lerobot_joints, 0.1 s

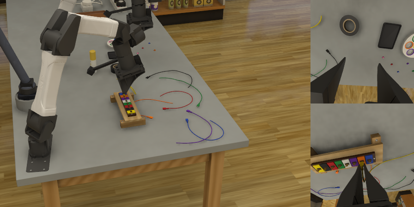R joints 41 22 91 55 98 31, 348 -46 65, 25 4 -97, -16 99 0, 8. L joints 0 22 76 79 90 0, 398 297 128, 4 -1 -100, 0 100 -1, 75. Camera 283 -1601 960, 10 85 -52, 99 -12 0
{"right_j1.pos": 41.5, "right_j2.pos": 21.6, "right_j3.pos": 90.5, "right_j4.pos": 55.1, "right_j5.pos": 97.8, "right_j6.pos": 31.3, "right_grip.pos": 11, "left_j1.pos": 0.3, "left_j2.pos": 22.4, "left_j3.pos": 75.7, "left_j4.pos": 79.5, "left_j5.pos": 89.5, "left_j6.pos": 0.5, "left_grip.pos": 100}

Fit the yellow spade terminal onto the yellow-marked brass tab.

{"right_j1.pos": 41.5, "right_j2.pos": 22.0, "right_j3.pos": 89.9, "right_j4.pos": 55.7, "right_j5.pos": 97.8, "right_j6.pos": 31.3, "right_grip.pos": 0, "left_j1.pos": 0.3, "left_j2.pos": 22.4, "left_j3.pos": 75.7, "left_j4.pos": 79.5, "left_j5.pos": 89.5, "left_j6.pos": 0.5, "left_grip.pos": 100}
